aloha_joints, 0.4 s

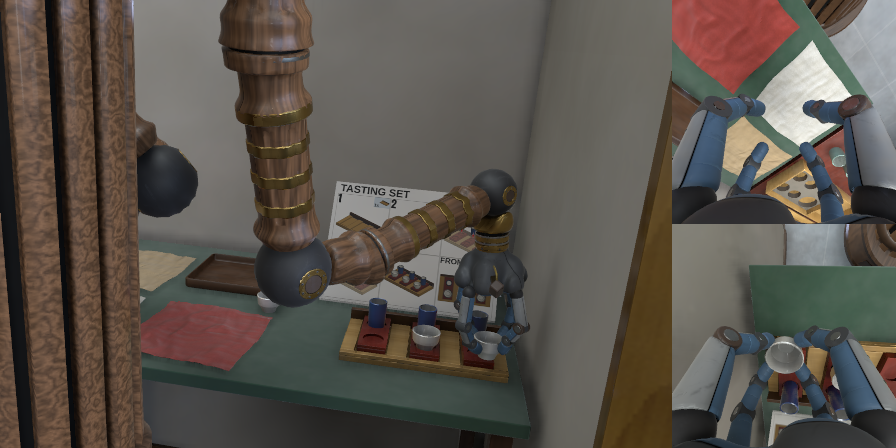R joints -12 10 45 100 -11 -102 -92, 534 -509 94, 2 -10 -99, 56 83 -7, 47, tips 0 -32 179, 34 0 179, 0 34 179, -34 0 179. L joints -73 41 110 129 -40 -107 -46, 449 301 199, 0 -1 -100, -98 -18 0, 79, tips 0 50 179, 49 0 179, 0 -49 179, -49 0 179. Torso joints 559. Base. Camera -587 -576 617, 91 31 -28, 34 -94 6
[-1.271, 0.724, 1.919, 2.244, -0.700, -1.869, -0.809, 0.40, 0.000, 0.050, 0.179, 0.049, 0.000, 0.179, 0.000, -0.049, 0.179, -0.049, 0.000, 0.179, -0.204, 0.167, 0.787, 1.738, -0.196, -1.773, -1.611, 0.24, 0.000, -0.032, 0.179, 0.034, 0.000, 0.179, 0.000, 0.034, 0.179, -0.034, 0.000, 0.179, 0.559, 0.000, 0.000, 0.000]

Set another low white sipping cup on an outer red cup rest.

[-1.271, 0.724, 1.919, 2.245, -0.700, -1.869, -0.809, 0.41, 0.000, 0.050, 0.179, 0.049, 0.000, 0.179, 0.000, -0.049, 0.179, -0.049, 0.000, 0.179, -0.200, 0.235, 0.762, 1.668, -0.243, -1.753, -1.591, 0.16, 0.000, -0.024, 0.175, 0.022, 0.000, 0.174, 0.000, 0.021, 0.173, -0.022, 0.000, 0.174, 0.559, 0.000, 0.000, 0.000]
